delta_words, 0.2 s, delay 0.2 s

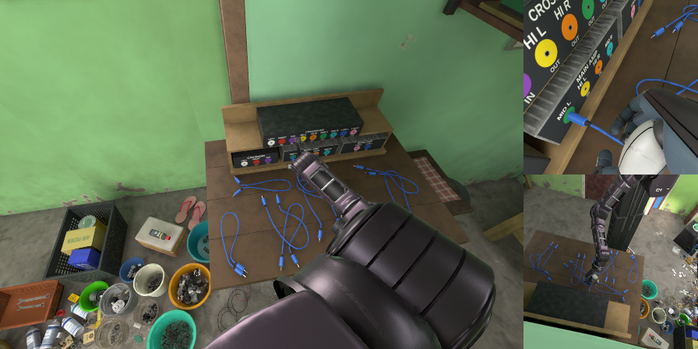R 116 672 522, -50 72 48, 86 44 25, 11, tips 14 23 90, 14 56 92, 5 37 64, -9 33 57, -18 33 50. Base. Head -41 54. Camera 745, 0 81 59, 100 0 0

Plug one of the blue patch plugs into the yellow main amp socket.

R left 107 down 8 near 28 tipaway 4 ccw 13 tipright 15 close 1t500500500i500499500m500499498r501500499l500500500 B500500500 E500500
